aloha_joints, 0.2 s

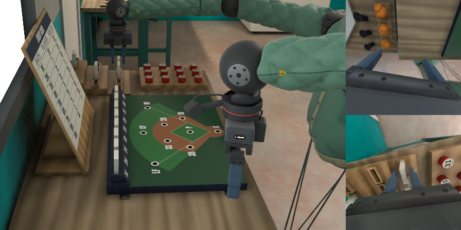R joints 86 52 -85 84 -93 91 -71, 882 -408 882, 0 0 -100, -97 -24 0, 31. L joints 34 125 -33 129 116 -76 17, 420 592 1062, 0 0 -100, 0 -100 0, 110. Torso joints 564. Base. Camera 457 1313 1538, 10 -89 -45, -99 -13 4
[0.590, 2.179, -0.583, 2.257, 2.022, -1.332, 0.289, 1.00, 1.497, 0.903, -1.491, 1.470, -1.622, 1.582, -1.245, 0.28, 0.564, 0.000, 0.000, 0.000]

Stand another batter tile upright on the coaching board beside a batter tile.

[0.591, 2.180, -0.584, 2.257, 2.022, -1.332, 0.288, 1.00, 1.486, 0.906, -1.493, 1.473, -1.628, 1.570, -1.244, 0.28, 0.564, 0.000, 0.000, 0.000]
